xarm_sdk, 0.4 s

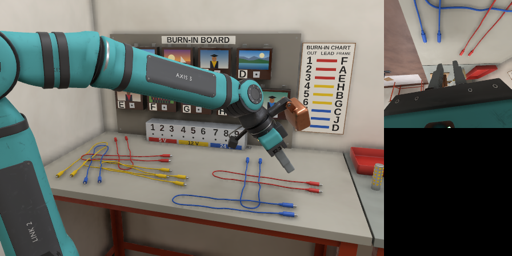R 498 -350 918, 28 -50 -82, 87 49 0, 24. Camera -325 -465 1277, 86 41 -30, 43 -90 -1
arm.set_servo_cartesian([497.5, -349.8, 918.3, -179.8, 34.7, 119.5])
arm.set_gripper_position(185)

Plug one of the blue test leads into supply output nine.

arm.set_servo_cartesian([488.4, -355.3, 879.1, -180.4, 44.3, 102.5])
